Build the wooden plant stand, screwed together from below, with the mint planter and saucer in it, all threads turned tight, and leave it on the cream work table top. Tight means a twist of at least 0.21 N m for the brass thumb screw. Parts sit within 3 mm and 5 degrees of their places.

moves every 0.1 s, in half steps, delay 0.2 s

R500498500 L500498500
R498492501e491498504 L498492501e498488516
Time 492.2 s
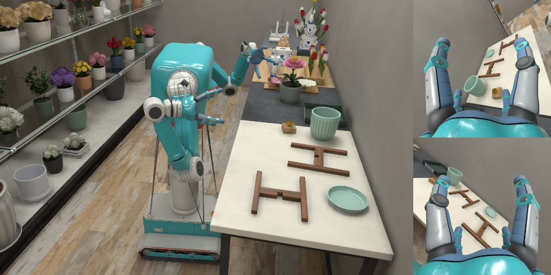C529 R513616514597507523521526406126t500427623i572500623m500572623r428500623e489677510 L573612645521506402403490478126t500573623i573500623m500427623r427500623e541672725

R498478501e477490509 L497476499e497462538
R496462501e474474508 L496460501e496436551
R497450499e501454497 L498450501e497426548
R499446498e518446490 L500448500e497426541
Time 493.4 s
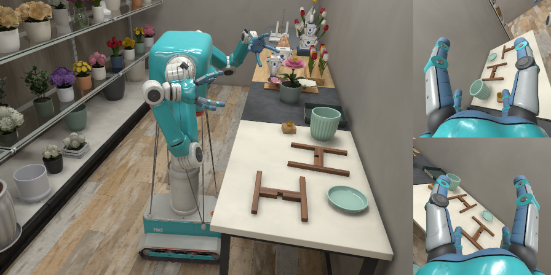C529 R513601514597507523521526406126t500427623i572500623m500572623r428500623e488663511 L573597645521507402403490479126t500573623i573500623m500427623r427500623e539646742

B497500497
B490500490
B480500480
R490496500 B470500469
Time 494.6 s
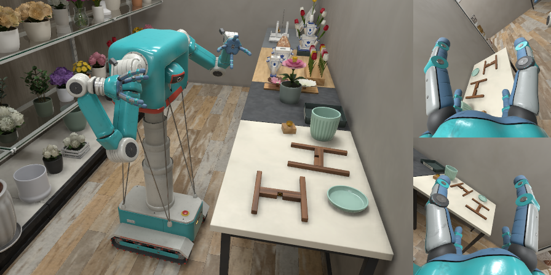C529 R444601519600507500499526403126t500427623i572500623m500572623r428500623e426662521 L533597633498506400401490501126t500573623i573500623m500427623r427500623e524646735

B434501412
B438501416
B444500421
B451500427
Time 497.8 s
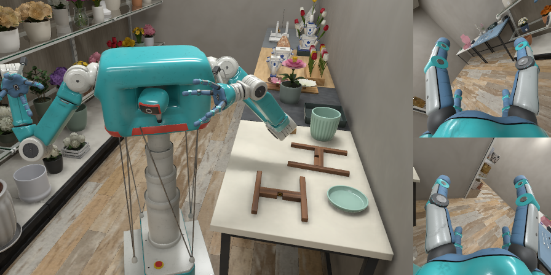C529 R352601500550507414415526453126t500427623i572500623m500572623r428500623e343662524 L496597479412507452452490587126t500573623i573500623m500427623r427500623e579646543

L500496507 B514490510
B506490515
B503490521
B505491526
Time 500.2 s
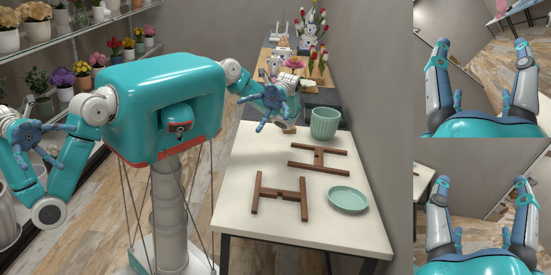C529 R410601421586507449449526418126t500427623i572500623m500572623r428500623e390662436 L544597473447507416415490552126t500573623i573500623m500427623r427500623e588646566

hold
B500500500
hold
R504496499500498500500
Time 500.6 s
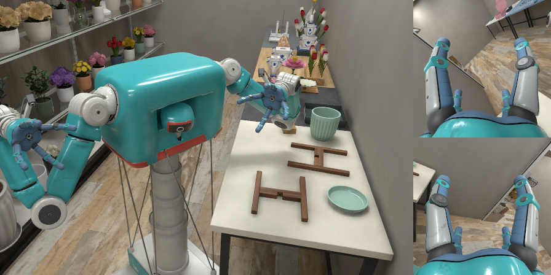C529 R409601421586507449449526418126t500427623i572500623m500572623r428500623e390662436 L544597473447507416415490552126t500573623i573500623m500427623r427500623e588646566

R509492499498494501500
R514490495497492502500
R520488494495490503500
R527486494495486503500
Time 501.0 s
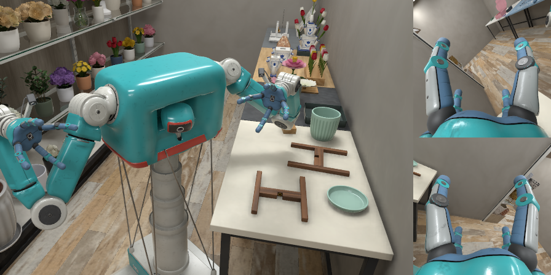C529 R410600421587508451450525417126t500427623i572500623m500572623r428500623e390662435 L544597473447507416415490552126t500573623i573500623m500427623r427500623e588646565

R532482493493484505500
R536480492492482506500e519482468
R542478493492480506500e521480464
R548476496491478508500e523476463
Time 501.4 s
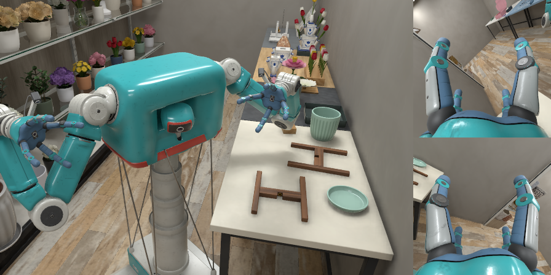C529 R417597419591508460460520411126t500427623i572500623m500572623r428500623e392660431 L544597473447507416415490552126t500573623i573500623m500427623r427500623e588646566

R552474498490476510500e523474463
R556474503488474511500e526470460
R559472505488472511500e528468459
R563470508487472513500e528462459
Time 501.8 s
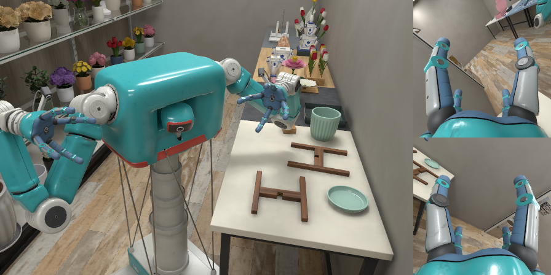C529 R428593418596512476475511404126t500427623i572500623m500572623r428500623e397655423 L544597473447507416415490552126t500573623i573500623m500427623r427500623e588646566

R567472513486472515500e531458460
R568474519482472517500e531456460
R571476522484472518500e532452461
R570478525482474520500e531448464
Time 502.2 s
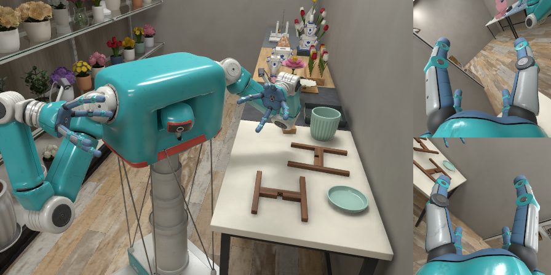C529 R443587421598521495496499400126t500427623i572500623m500572623r428500623e403646414 L544597473447507416415490552126t500573623i573500623m500427623r427500623e588646566

R568482529483474521500e531448467
R566488533481476522500
R564492534480476524500
R562496535481478525500
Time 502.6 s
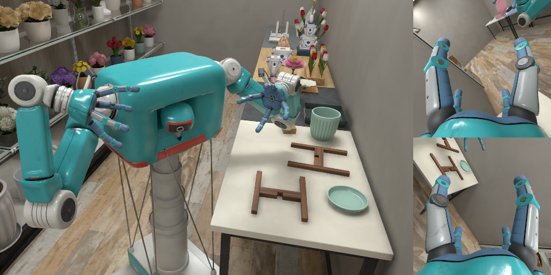C529 R458583427592537511517487402126t500427623i572500623m500572623r428500623e410635406 L544597473447507416415490552126t500573623i573500623m500427623r427500623e588646566

R560502534481480525500
R557508534481484525500e521442481
R550512531479486526500e515440483
R545518527479486526500e515440487
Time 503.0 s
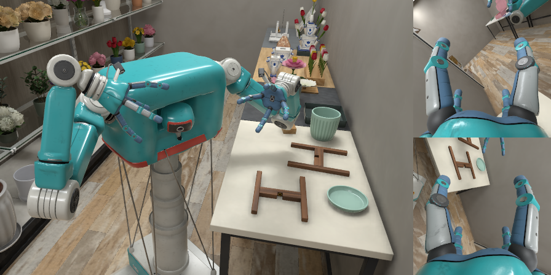C529 R470584433583554518534478408126t500427623i572500623m500572623r428500623e416622400 L544597473447507416415490552126t500573623i573500623m500427623r427500623e588646566

R541522525482488527500e515444490
R538526520482492527500e516448492
R532526515481494525500e510446493
R527528511482496524500e507450495
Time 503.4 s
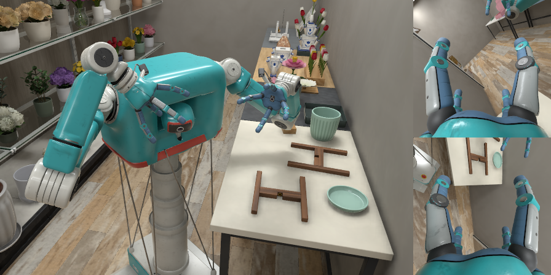C529 R481589440566574515549473417126t500427623i572500623m500572623r428500623e420609397 L544597473447507416415490552126t500573623i573500623m500427623r427500623e588646566

R522530504484498523500e504452499
R517530500483498521500e506456501
R512528497485500520500e500458500
R510528493486502519500e499460503
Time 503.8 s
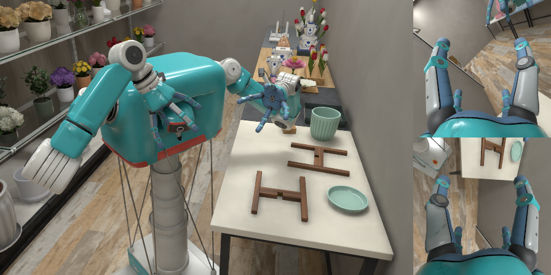C529 R486595441553585507555472422126t500427623i572500623m500572623r428500623e422597396 L544597473447507416415490552126t500573623i573500623m500427623r427500623e588646566

R508526490488502518500e498462504
R505524489490502517500e498466504
R502522489489502515500e501470504
R499518488490504514500e497474502
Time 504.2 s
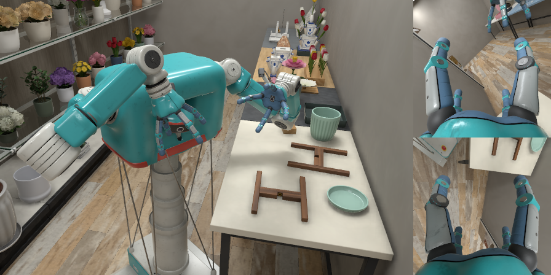C529 R489603439538592496559472424126t500427623i572500623m500572623r428500623e422589397 L544597473447507416415490552126t500573623i573500623m500427623r427500623e588646566

R499516488492504510500e495478503
R498512489494504509500e495480503
R496510491494502509500e497484502
R497508492495502506500e499488503
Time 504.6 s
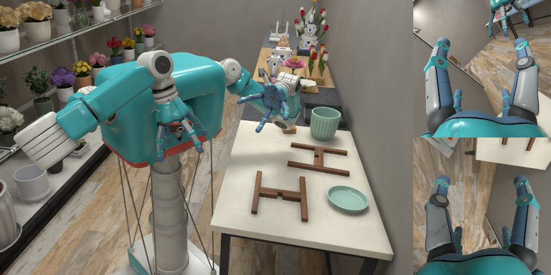C529 R489607436529595489560473425126t500427623i572500623m500572623r428500623e422583398 L544597473447507416415490552126t500573623i573500623m500427623r427500623e588646566

R498504494496502505500e501492502
R498502497e498496501
hold
hold
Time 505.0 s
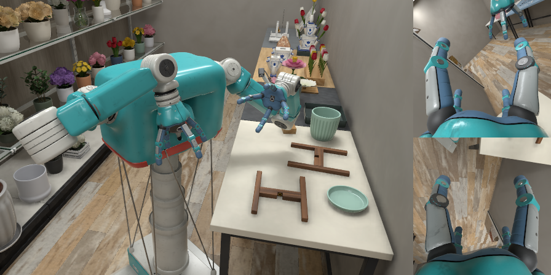C529 R488609434525596486560473425126t500427623i572500623m500572623r428500623e422580398 L544597473447507416415490552126t500573623i573500623m500427623r427500623e588646566

hold
hold
hold
R498496501
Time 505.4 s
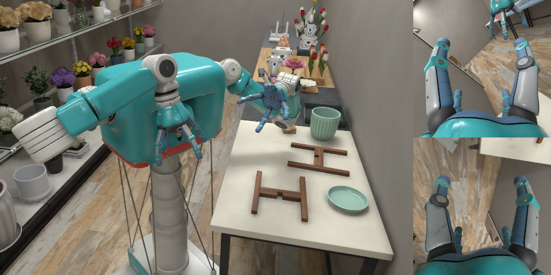C529 R488609434524596486560474425126t500427623i572500623m500572623r428500623e421580398 L544597473447507416415490552126t500573623i573500623m500427623r427500623e588646565

hold
hold
hold
B500500504
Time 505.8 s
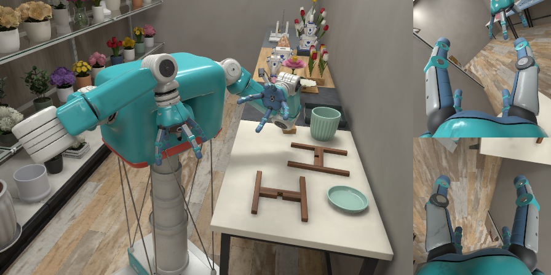C529 R488609434524596486560474425126t500427623i572500623m500572623r428500623e421580398 L544597473447507416415490552126t500573623i573500623m500427623r427500623e588646565

B500500515
B500500530
R499496506 B500501545
L501498502 B500502555
